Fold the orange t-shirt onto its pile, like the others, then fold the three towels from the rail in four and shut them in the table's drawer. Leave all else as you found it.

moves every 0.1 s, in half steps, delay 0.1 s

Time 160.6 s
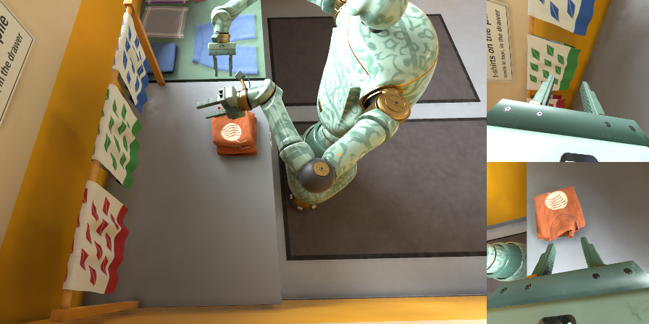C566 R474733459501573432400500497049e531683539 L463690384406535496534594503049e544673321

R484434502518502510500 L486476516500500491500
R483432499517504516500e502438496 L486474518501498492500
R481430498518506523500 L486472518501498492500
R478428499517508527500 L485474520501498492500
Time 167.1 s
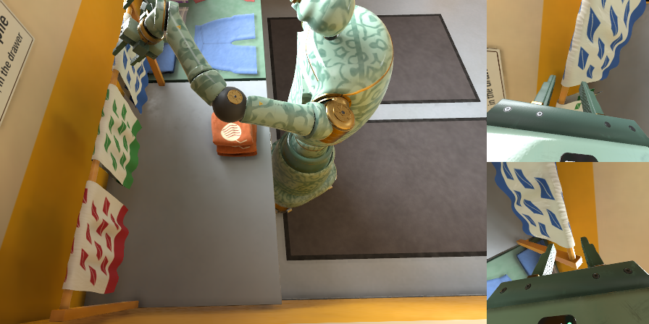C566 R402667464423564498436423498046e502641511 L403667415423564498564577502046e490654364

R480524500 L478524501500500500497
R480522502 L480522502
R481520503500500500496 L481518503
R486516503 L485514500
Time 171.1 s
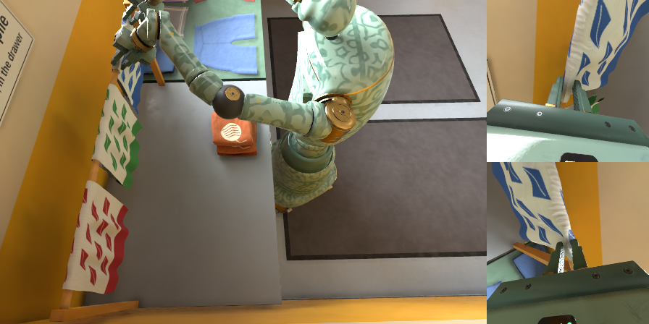C566 R396672464423564498436423498014e498646508 L396673415423564497564577501020e488658369

hold
hold
hold
L499504502
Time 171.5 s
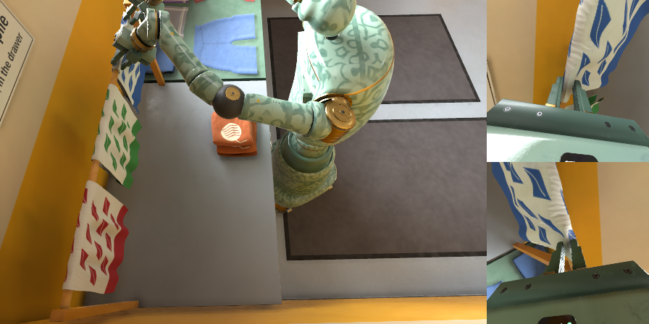C566 R396672464423564498436423498014e498645508 L396673415423564497564577501020e488658369

hold
hold
hold
hold
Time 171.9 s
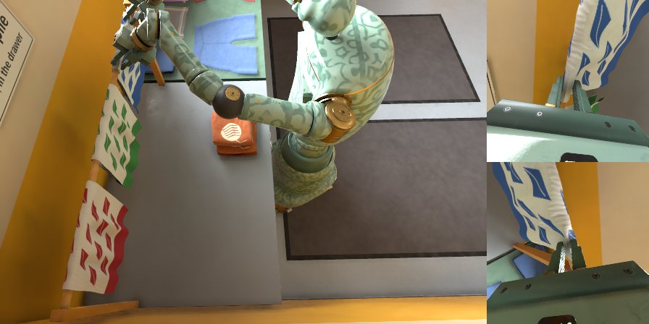C566 R396672464423564498436423498014e498645508 L396673415423564497564577501020e488658369

hold
R495510502499500497500 L499504502502500501500
hold
L501504503
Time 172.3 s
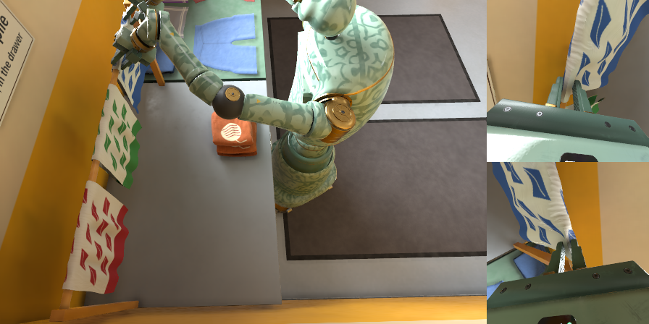C566 R396672464423564498436423499014e498646508 L396673415423564498564577502021e488659369

L501502503501500498500
R495508502 L503502503
R497508503 L504500502
hold
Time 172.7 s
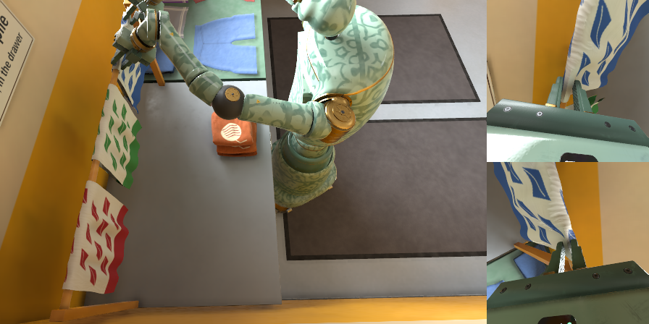C566 R396672464424564498436424499014e498645508 L396673415423564498564577502020e488658368

L505500502
R497506503
R498506504 L505500502
L505500502
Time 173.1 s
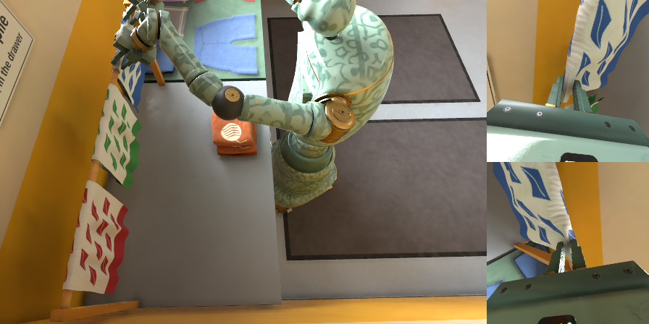C566 R396672464424565498435424499013e498645508 L397673415423564498564577502020e488658368

R499506502
R499504502 L505500504
R499504502 L503500503500500500497
R501504503 L503500503
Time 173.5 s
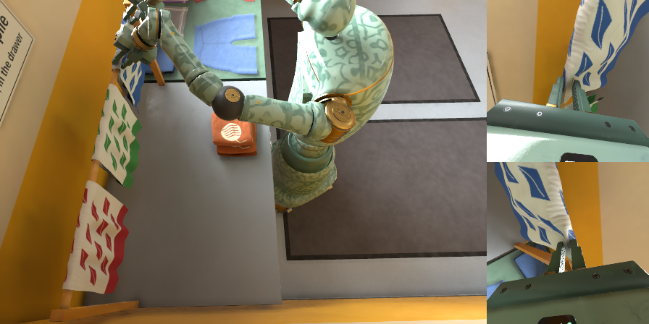C566 R396672464424565498435424499013e498645508 L397672415423564498564577502018e488658368

L504500502500498500497
R501504503500500500497
L504502502500500500497
R501504503500500500497
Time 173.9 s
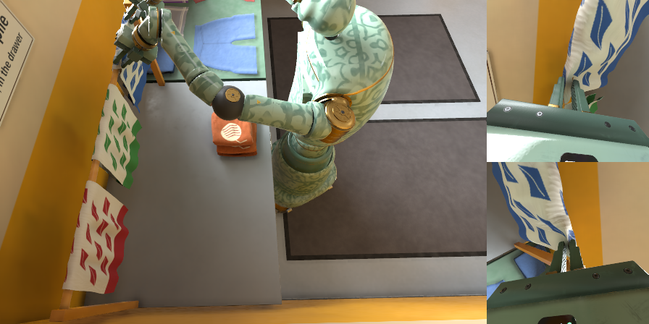C566 R397672464424564498436424499008e499645508 L398672415423564498564577502013e489658367

L501502503500500500497
hold
L501504503498500499497
hold
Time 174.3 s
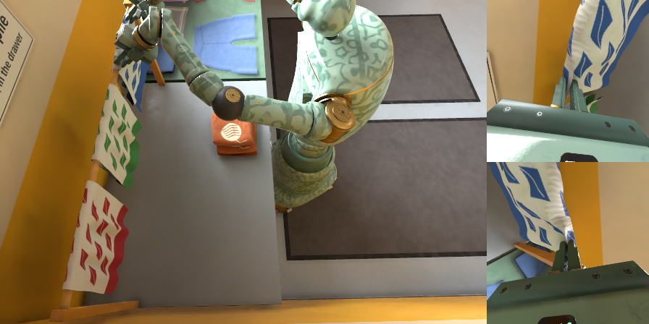C566 R397672464424565498435424499003e499645508 L398672415423564498564577502006e489657367

L499506502500500500497
hold
hold
hold
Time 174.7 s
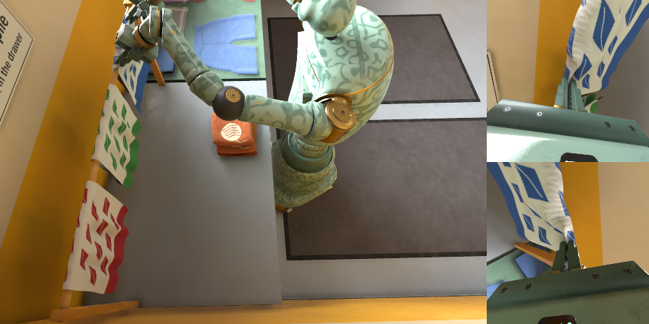C566 R397672464424565498435424499003e499645508 L398671415423564498564577502004e489657367

hold
L499508502499500497507
hold
L499506502500500500490
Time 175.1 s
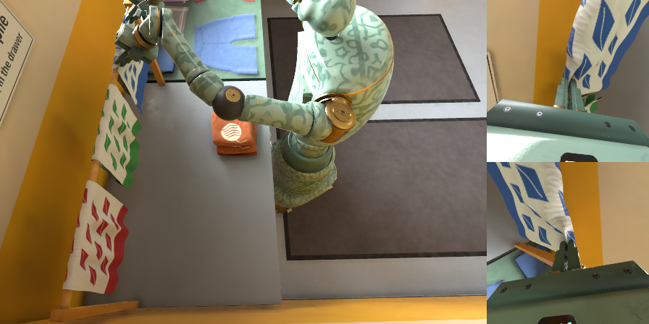C566 R397672464424565498435424499003e499645508 L398671415423564498564577502004e489657367

R501502503 L501502503500500500500
R503498503 L504498502
R507492503 L505496502
R512488503 L510492502
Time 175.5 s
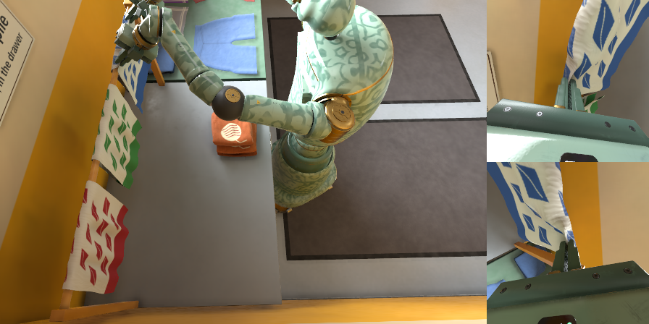C566 R397671464424565498435424499003e499644509 L398671415423564498564577502003e489657367

R514486502 L514486504
R514484502 L516484503
R514484504 L514484502
R515484505 L513484501
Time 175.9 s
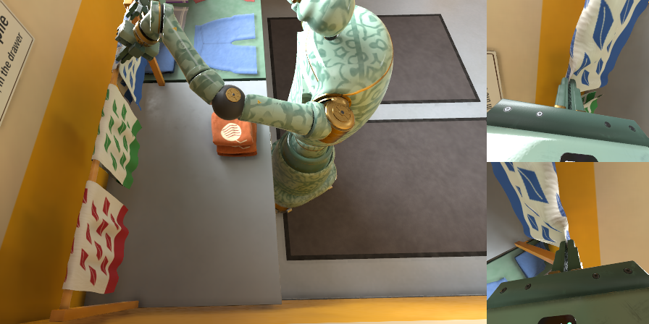C566 R399667464424564498436424499003e500642509 L401667415423564498564577502003e489655366

R514486504 L514484504
R514488504 L514486504499500497500
R512490503 L510488502
R510492502 L507490503500500500500
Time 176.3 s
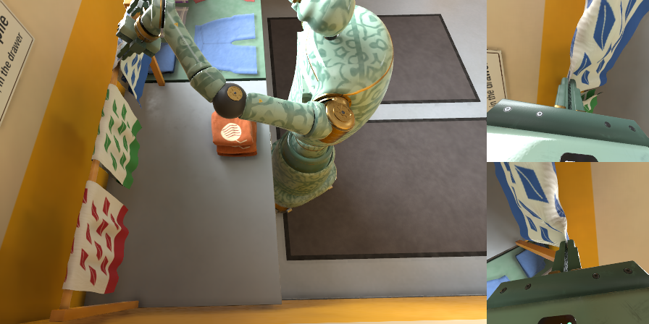C566 R402664464424564498436424499003e502640510 L403664415424565498565576502003e490653367

R505496502 L507496503
hold
hold
hold
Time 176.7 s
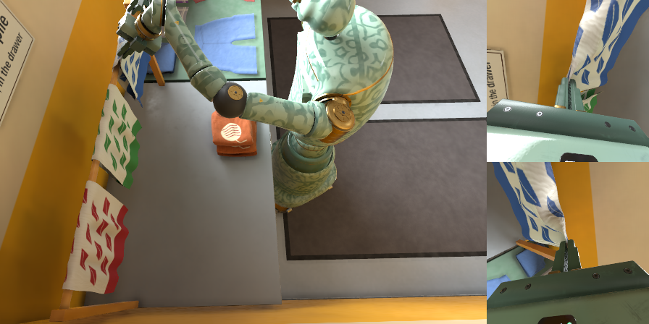C566 R402663464424565498435424499003e502640510 L403663415424565498565576502003e490653366

hold
hold
hold
hold
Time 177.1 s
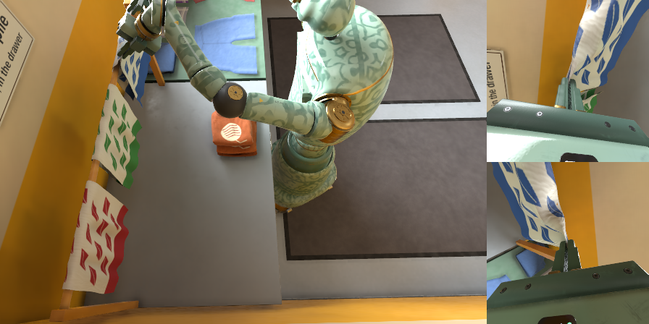C566 R402663464424565498435424499003e502640510 L403663415424565498565576502003e490653366

R512494503 L510494502
R518488504 L516486503
R523482503502498501500 L521480503
R523480503 L521480503
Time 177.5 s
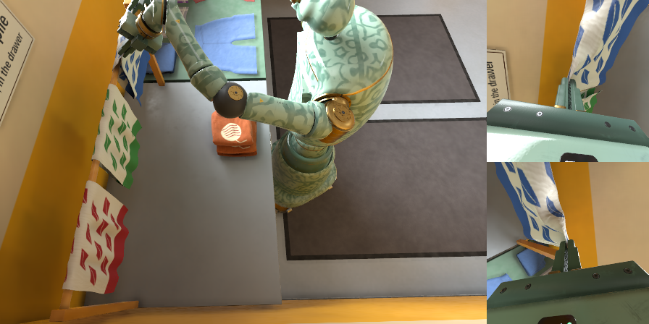C566 R404661464424564498436424498003e504638511 L405661415424565498565576502003e491651365

R523480503500500500500 L523478503e507484490
R524478504 L524476504e509480489
R529474504 L529474504
R531474505 L531474505
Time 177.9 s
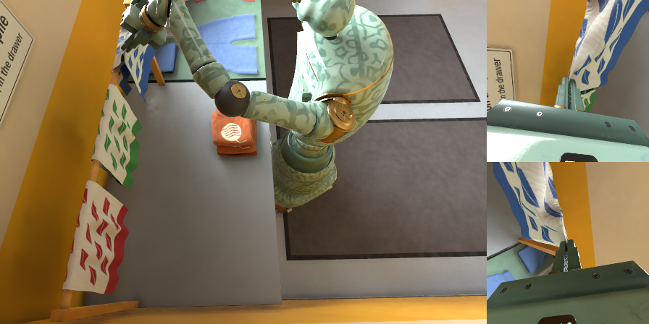C566 R409656465424564498436424498003e506635513 L410656415424565498565576502003e492647364

R531472505 L530472502
R531472505 L531470503
R533470504 L531468503
R535468504 L535466504
